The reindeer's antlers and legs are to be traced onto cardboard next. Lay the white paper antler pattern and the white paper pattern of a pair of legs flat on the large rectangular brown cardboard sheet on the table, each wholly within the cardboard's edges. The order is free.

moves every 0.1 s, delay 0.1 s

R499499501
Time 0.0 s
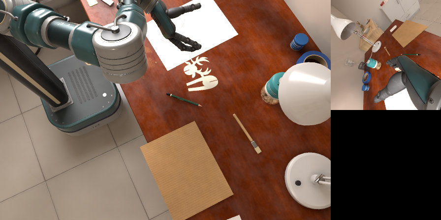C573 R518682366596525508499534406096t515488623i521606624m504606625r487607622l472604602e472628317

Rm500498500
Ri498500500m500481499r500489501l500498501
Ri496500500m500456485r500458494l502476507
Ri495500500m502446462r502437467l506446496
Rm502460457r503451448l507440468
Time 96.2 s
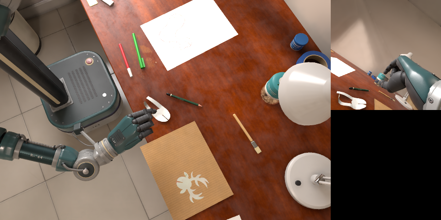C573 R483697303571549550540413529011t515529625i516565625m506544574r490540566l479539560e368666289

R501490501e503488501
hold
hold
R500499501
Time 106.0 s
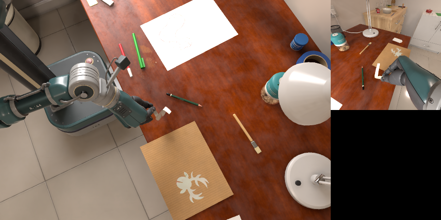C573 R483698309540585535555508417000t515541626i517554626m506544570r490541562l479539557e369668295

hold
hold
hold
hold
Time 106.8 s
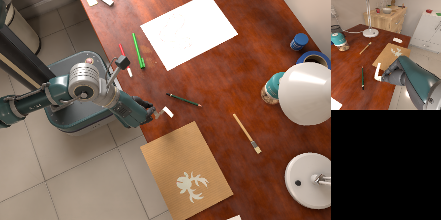C573 R483698309540585535555508417000t515541626i517553626m506544570r490541562l479539557e369668295

hold
hold
hold
hold
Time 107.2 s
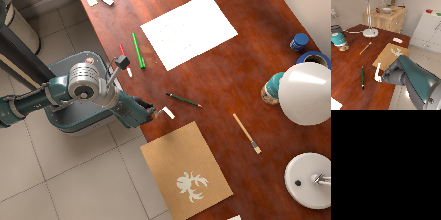C573 R483698309540585535555508417000t515541626i517553626m506544570r490541562l479539557e369668295

hold
hold
hold
hold
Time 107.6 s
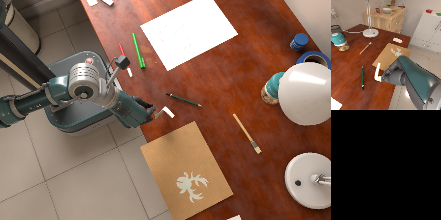C573 R483698309540585535555508417000t515541626i517553626m506544570r490541562l479539557e369668295

hold
hold
hold
hold
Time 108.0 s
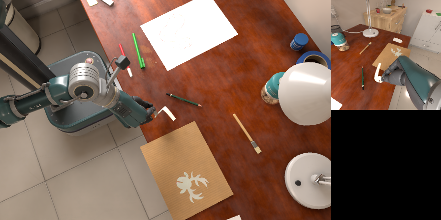C573 R483698309540585535555508417000t515541626i517553626m506544570r490541562l479539557e369668295

hold
hold
hold
hold
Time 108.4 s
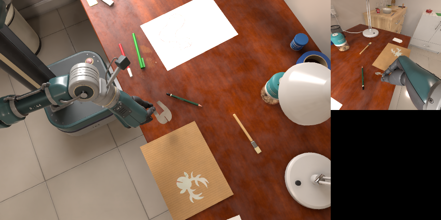C573 R483698309540585535555508417000t515541626i517553626m506544570r490541562l479539557e369668295

hold
hold
hold
hold
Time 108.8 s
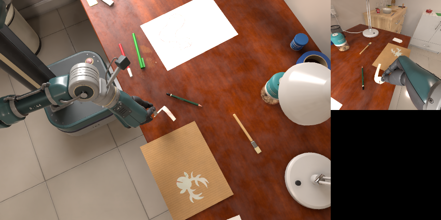C573 R483698309540585535555508417000t515541626i517553626m506544570r490541562l479539557e369668295

hold
hold
hold
hold
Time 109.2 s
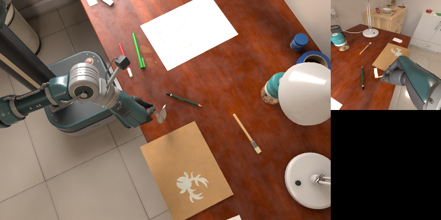C573 R483698309540585535555508417000t515541626i517553626m506544570r490541562l479539557e369668295

hold
hold
hold
hold
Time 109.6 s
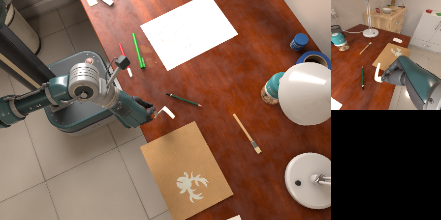C573 R483698309540585535555508417000t515541626i517553626m506544570r490541562l479539557e369668295

hold
hold
hold
hold
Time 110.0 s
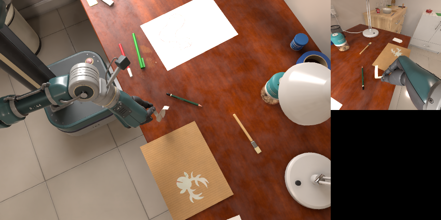C573 R483698309540585535555508417000t515541626i517553626m506544570r490541562l479539557e369668295

hold
hold
hold
hold
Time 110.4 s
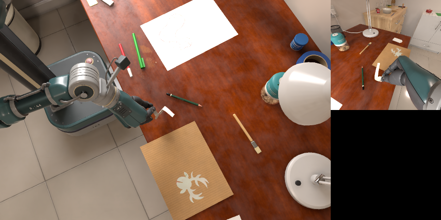C573 R483698309540585535555508417000t515541626i517553626m506544570r490541562l479539557e369668295

hold
hold
hold
hold
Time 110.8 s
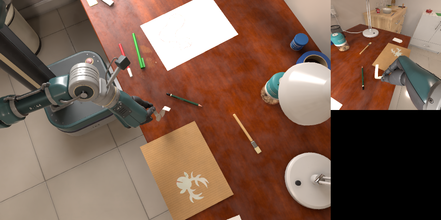C573 R483698309540585535555508417000t515541626i517553626m506544570r490541562l479539557e369668295

hold
hold
hold
hold
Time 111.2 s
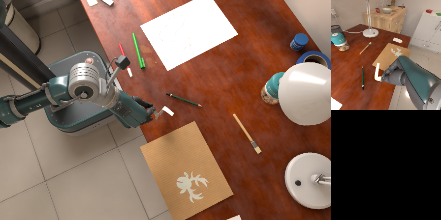C573 R483698309540585535555508417000t515541626i517553626m506544570r490541562l479539557e369668295

hold
hold
hold
hold
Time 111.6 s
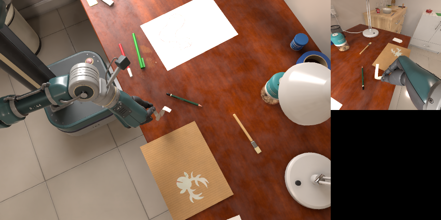C573 R483698309540585535555508417000t515541626i517553626m506544570r490541562l479539557e369668295

R501500498501498501500e501500499
R501500495501496502500e502499498
R502500491501493504500e504499497
R503500488501491505500e507499496
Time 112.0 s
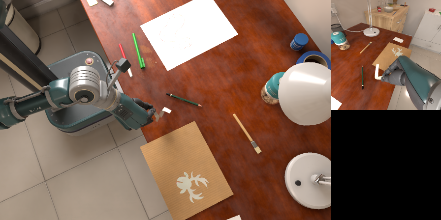C573 R483698308537585537558510419000t515541626i517553626m506544570r490541562l479539557e369668294

R504499485502488506500e510498494
R504500482503486507500e514496491
R505500479503485509500e518495489
R505500478503484509500e523496489
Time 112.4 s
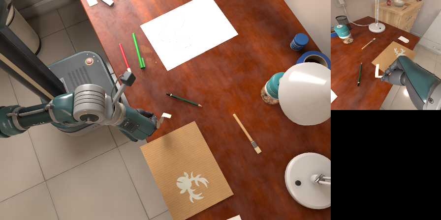C573 R484698301522587545569518430000t515541626i517553626m506544570r490541562l479539557e373668292

R505499478504483509500e526497489
R505500479504483509500e527492486
R505500478503483509500
R505500478503483509500
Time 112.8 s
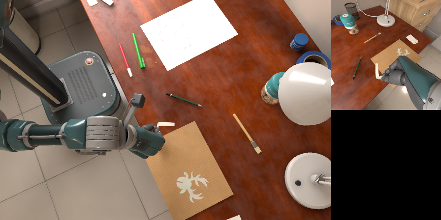C573 R486698292500585552580531449000t514542626i517553626m506544570r490541562l479539557e382666288

R505500478503483509500
R506500479503483509500
R505500480503484509500
R505501482503485509500
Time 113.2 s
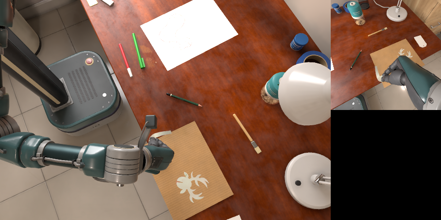C573 R487698282474581553585545473000t514542626i517553626m506544570r490541562l479539557e397657280

R505501485502487507500
R506503488502489506500
R509507493501494504500
R514511499500497502500
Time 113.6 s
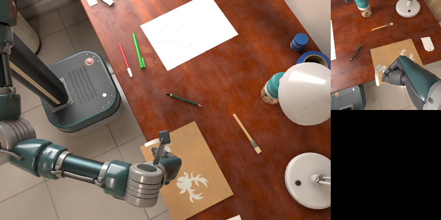C573 R488699277460576551584553487000t514542626i517553626m506544570r490541562l479539557e406652278

R519510503
R523506505
R524504506
R524504506500500499500
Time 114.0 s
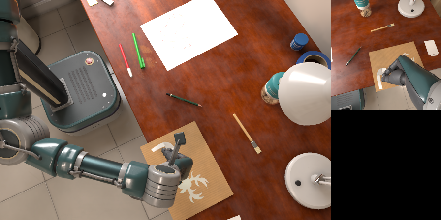C573 R497703278458576550584554488000t514542626i517553626m506544570r490541562l479539557e415650278

R524505506500500498500
R523507505500501497500e522493503
R521509505500501496500
R519509504500500495500
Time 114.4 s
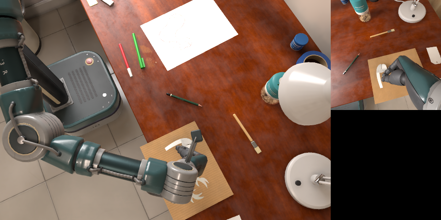C573 R506706280460577551585552488000t514542626i517553626m506544570r490541562l479539557e425648280

R517510504500500494500
R515512504500500493500
R512512504500501493500
R510510503500500494500
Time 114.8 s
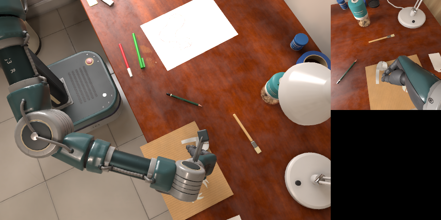C573 R515711281467580551589544489000t514541626i517553626m506544570r490541562l479539557e430650282

R505506502
hold
hold
hold
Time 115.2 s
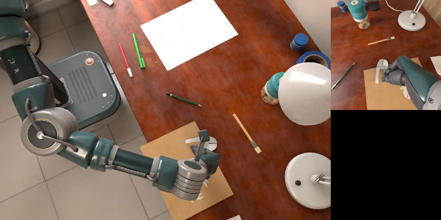C573 R517713281469581551590541489000t514541626i517553626m506544570r490541562l479539557e431651283

R498499501
R498499501
R497498501
hold
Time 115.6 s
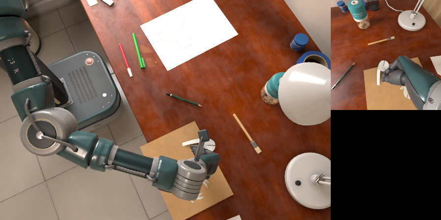C573 R516713281469581551590541489000t514541626i517553626m506544570r490541562l479539557e431651283

hold
hold
R498499502
hold
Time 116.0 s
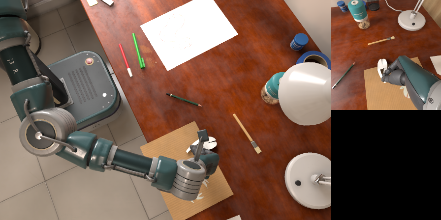C573 R516713281469581551590541489000t514541626i517553626m506544570r490541562l479539557e431651283

R498499501
hold
hold
hold
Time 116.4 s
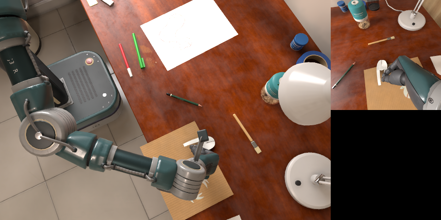C573 R516713281469581551590541489000t514541626i517553626m506544570r490541562l479539557e431651283

hold
hold
hold
hold
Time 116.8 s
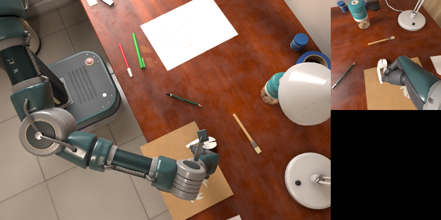C573 R516713281469581551590541489000t514541626i517553626m506544570r490541562l479539557e431651283

hold
hold
hold
hold
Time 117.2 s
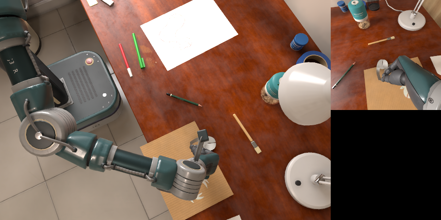C573 R516713281469581551590541489000t514541626i517553626m506544570r490541562l479539557e431651283

hold
hold
hold
hold
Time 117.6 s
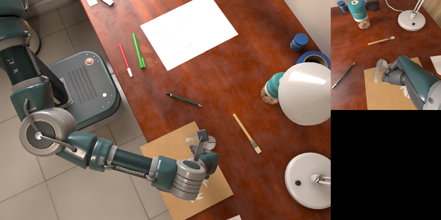C573 R516713281469581551590541489000t514541626i517553626m506544570r490541562l479539557e431651283

hold
hold
hold
hold
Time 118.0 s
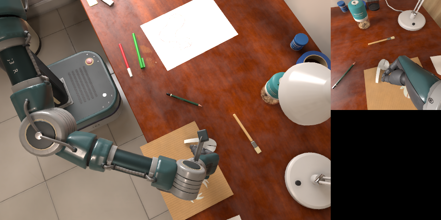C573 R516713281469581551590541489000t514541626i517553626m506544570r490541562l479539557e431651283

hold
hold
hold
hold
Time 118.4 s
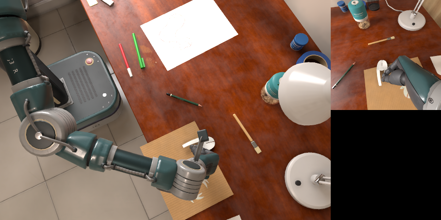C573 R516713281469581551590541489000t514541626i517553626m506544570r490541562l479539557e431651283

hold
hold
hold
hold
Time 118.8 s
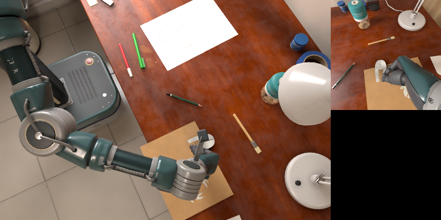C573 R516713281469581551590541489000t514541626i517553626m506544570r490541562l479539557e431651283

hold
hold
hold
hold
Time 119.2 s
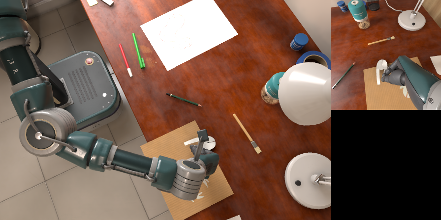C573 R516713281469581551590541489000t514541626i517553626m506544570r490541562l479539557e431651283

hold
hold
hold
hold
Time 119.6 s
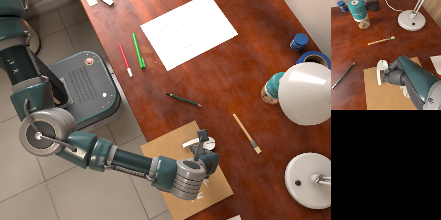C573 R516713281469581551590541489000t514541626i517553626m506544570r490541562l479539557e431651283

hold
hold
hold
hold
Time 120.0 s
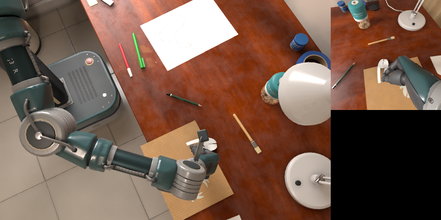C573 R516713281469581551590541489000t514541626i517553626m506544570r490541562l479539557e431651283

hold
hold
hold
hold
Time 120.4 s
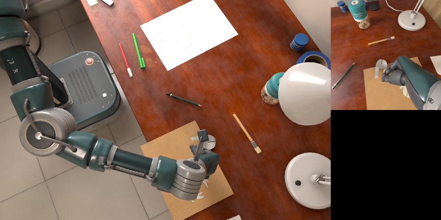C573 R516713281469581551590541489000t514541626i517553626m506544570r490541562l479539557e431651283

hold
hold
hold
hold
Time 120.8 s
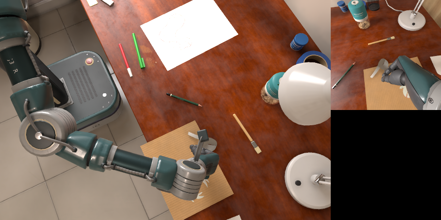C573 R516713281469581551590541489000t514541626i517553626m506544570r490541562l479539557e431651283

hold
hold
hold
hold
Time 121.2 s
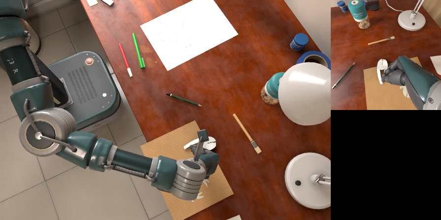C573 R516713281469581551590541489000t514541626i517553626m506544570r490541562l479539557e431651283

hold
hold
hold
hold
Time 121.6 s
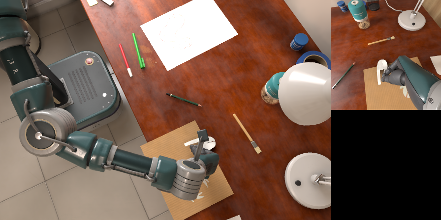C573 R516713281469581551590541489000t514541626i517553626m506544570r490541562l479539557e431651283

hold
hold
hold
hold
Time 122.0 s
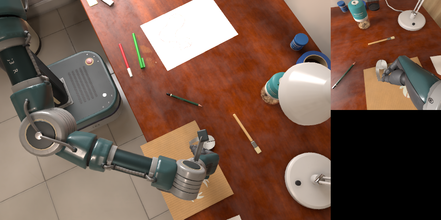C573 R516713281469581551590541489000t514541626i517553626m506544570r490541562l479539557e431651283

hold
hold
hold
hold
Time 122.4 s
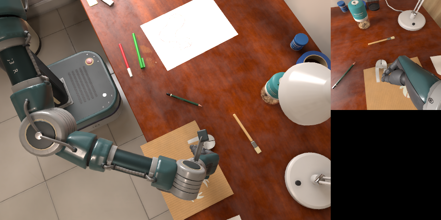C573 R516713281469581551590541489000t514541626i517553626m506544570r490541562l479539557e431651283

hold
hold
hold
hold
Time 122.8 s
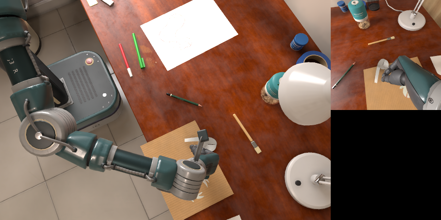C573 R516713281469581551590541489000t514541626i517553626m506544570r490541562l479539557e431651283

hold
hold
hold
hold
